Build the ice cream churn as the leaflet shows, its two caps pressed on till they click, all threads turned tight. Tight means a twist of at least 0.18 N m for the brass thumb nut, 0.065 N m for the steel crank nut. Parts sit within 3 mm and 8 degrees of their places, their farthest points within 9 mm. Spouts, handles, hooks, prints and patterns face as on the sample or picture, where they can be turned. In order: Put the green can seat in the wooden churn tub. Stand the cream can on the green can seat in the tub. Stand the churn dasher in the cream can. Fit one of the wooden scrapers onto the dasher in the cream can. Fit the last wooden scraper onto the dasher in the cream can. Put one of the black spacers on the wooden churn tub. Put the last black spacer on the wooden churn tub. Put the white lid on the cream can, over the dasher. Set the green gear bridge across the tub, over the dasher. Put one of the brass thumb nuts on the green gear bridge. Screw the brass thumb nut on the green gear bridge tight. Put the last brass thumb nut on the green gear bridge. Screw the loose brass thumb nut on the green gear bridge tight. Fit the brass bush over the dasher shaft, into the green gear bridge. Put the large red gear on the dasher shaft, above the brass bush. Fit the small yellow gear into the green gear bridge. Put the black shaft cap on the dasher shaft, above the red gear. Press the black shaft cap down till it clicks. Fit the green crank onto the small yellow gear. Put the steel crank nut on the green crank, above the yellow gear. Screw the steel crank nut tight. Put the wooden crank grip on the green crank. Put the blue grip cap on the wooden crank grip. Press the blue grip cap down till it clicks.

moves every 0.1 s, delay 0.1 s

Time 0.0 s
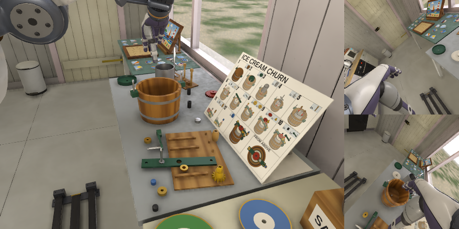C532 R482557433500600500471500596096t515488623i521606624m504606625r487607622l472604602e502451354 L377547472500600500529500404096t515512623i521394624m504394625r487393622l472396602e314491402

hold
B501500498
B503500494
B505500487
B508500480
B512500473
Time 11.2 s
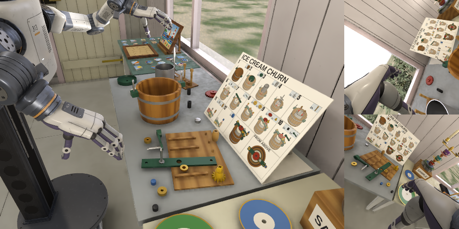C532 R454587350500600500598500518096t515488623i521606624m504606625r487607622l472604602e372482339 L478563530539591516409534525096t515512623i521394624m504394625r487393622l472396602e389564586

L458514504486486521500
L462511503489487519500
L466508503491489516500e495498502
L471506502493491514500
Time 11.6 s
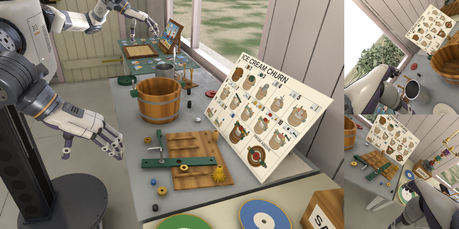C532 R454587350500600500598500518096t515488623i521606624m504606625r487607622l472604602e373482339 L462568531513599504401513504096t515512623i521394624m504394625r487393622l472396602e386563587

L476505502495493511500
L482503501497494508500
L488502501498496506500
hold
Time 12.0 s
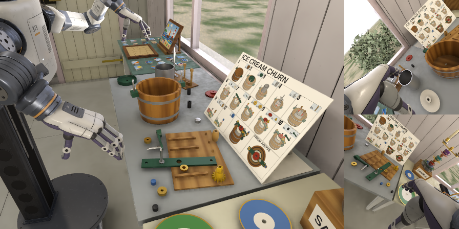C532 R454587350500600500598500518096t515488623i521606624m504606625r487607622l472604602e372482339 L455569531502600500400502496096t515512623i521394624m504394625r487393622l472396602e384562588

hold
L500500500
L500500500
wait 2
Lt500503499i500496498m500498499
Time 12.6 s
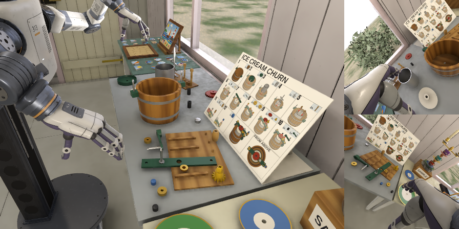C532 R454587350500600500598500518096t515488623i521606624m504606625r487607622l472604602e372482339 L454569531500600500400500495096t515512623i521394624m504394625r487393622l472396602e384562588

Lt500511495i500486493m500492496r500495498l500498499
Lt500518489i500481488m500485491r500487492l500493495
Lt500519487i500480487m500485489r500484489l498485488
Lt502514488i500487488m500485488r500485489l498484485
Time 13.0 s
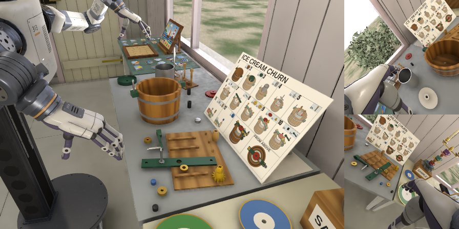C532 R454587350500600500598500518096t515488623i521606624m504606625r487607622l472604602e372482339 L454569532500600500400500496096t515529613i521377614m504380617r487382615l472389597e384562588

Lm500490491l499489489
Lt501503497i500497496m500494495r500493494
Lt498500499r500495496l499497496
L499501501t498496504i500506505m500504504r500506504l501502502
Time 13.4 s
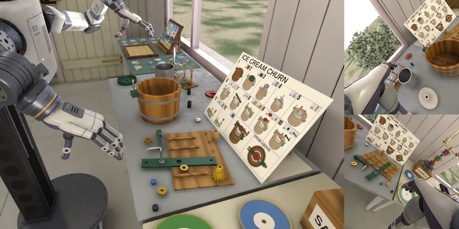C532 R454587350500600500598500518096t515488623i521606624m504606625r487607622l472604602e372482339 L454569531500600500400500496096t517536607i521370607m504370608r487371606l471380589e384562588

L495503508t499495504i500505504r500506505
L489509517t500496504i500505504m500505504r500506504
L483521527t500496503i500505504m500505504r500503503
L479534533t500496503m500504504r500502502
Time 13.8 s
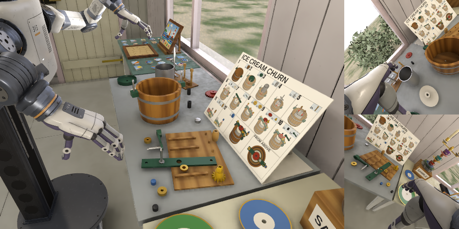C532 R454587350500600500598500518096t515488623i521606624m504606625r487607622l472604602e372482339 L451573537500600500400500496096t515531612i521377613m504376614r487377611l472383593e374560591

L476544538
L475547539i500502501m500501500
L475550539t500501500i500501500m500501500
L475553538t500497502i500503502m500502501
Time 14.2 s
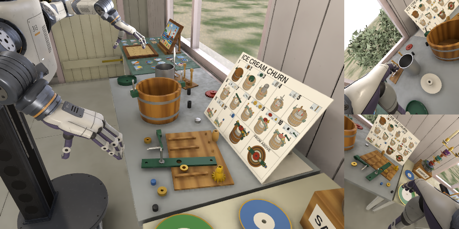C532 R454587350500600500598500518096t515488623i521606624m504606625r487607622l472604602e372482339 L442588550500600500400500496096t515528614i521380615m504379616r487378612l472383593e350544593

L477558537t500501500i500499500m500500501
L479562534t500496502i500501500m500501500
L484562526t500500499i500499499m500499499
L489558518
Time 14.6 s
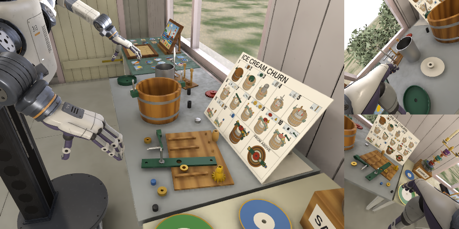C532 R454587350500600500598500518096t515488623i521606624m504606625r487607622l472604602e372482339 L433613564500600500400500496096t515526615i521381615m504380616r487378612l472383593e341525590

L494548509t500501499m500499500
L497537504i500499500
L500522501
hold
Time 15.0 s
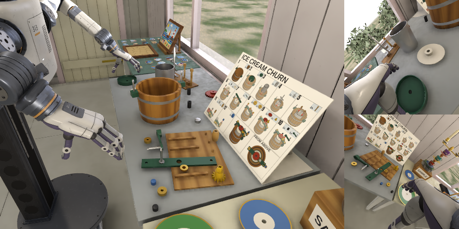C532 R454587350500600500598500518096t515488623i521606624m504606625r487607622l472604602e372482339 L432627567500600499400500496096t515526615i521380615m504379616r487378612l472383593e343532591

hold
hold
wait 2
L500504499
L499509498
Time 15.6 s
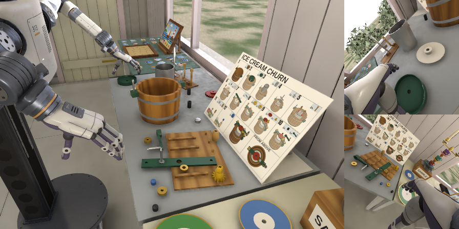C532 R454587350500600500598500518096t515488623i521606624m504606625r487607622l472604602e372482339 L432628567500600500400500496096t515526615i521380615m504379616r487378612l472383593e344534592

L499516498
L500519499t500498502i500506504m500506504r500507504l500506505
L500519500t500488507i500512508m500512508r500513508l500512509
L500517500501500500500i500512508m500512508r500512508
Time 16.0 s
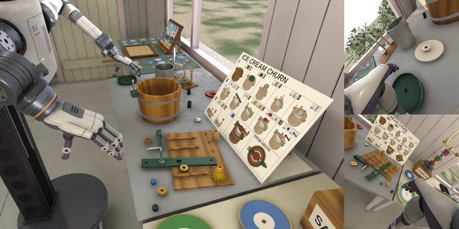C532 R454587350500600500598500518096t515488623i521606624m504606625r487607622l472604602e372482339 L432633566500600500400500496096t515526615i521381616m504380617r487380613l472385594e345537592

L500511500t500491505i500507504m500506503r500504503
Lt500498502i500505502m500504502r500504502
Lt500502498i500505502m500501500r500506501l499500500
Lt500495500i500508503m500503501
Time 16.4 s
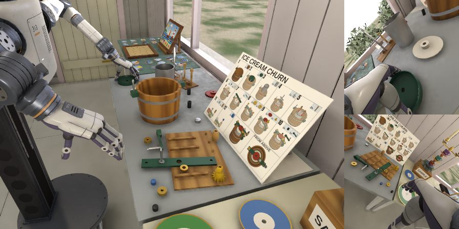C532 R454587350500600500598500518096t515488623i521606624m504606625r487607622l472604602e372482339 L432637566500600500400500496096t515518621i521390623m504390624r488392621l473398604e346541592

Lt500489502i500510503m500504500
L499496500i500508502m500504500
L499487500t500487504i500512504m500508502r500504501l500501500
L502475497500502500500t499488503i499512504
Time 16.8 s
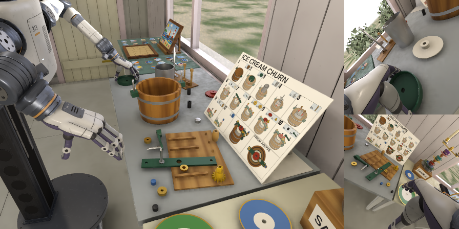C532 R454587350500600500598500518096t515488623i521606624m504606625r487607622l472604602e372482339 L432637566500600500400500495096t516516621i521392623m504392624r487395621l472400605e346540592

L505465493500505500500l500499500
L510457484500508500500
L516454473500510500500
L522456461500512500500
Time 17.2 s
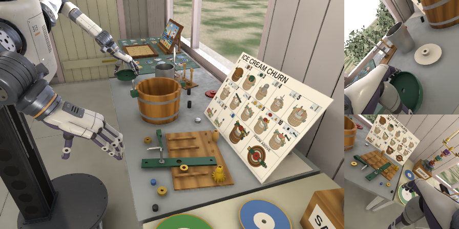C532 R454587350500600500598500518096t515488623i521606624m504606625r487607622l472604602e372482339 L434624562500600500400500502096t516517621i521392623m503393625r487396622l472401605e344534592

L527462453500513500500
L530468448500513500500t497487502i499511503m501506500
L532472445500512500500e540562502
L533475444500512500500e552565496
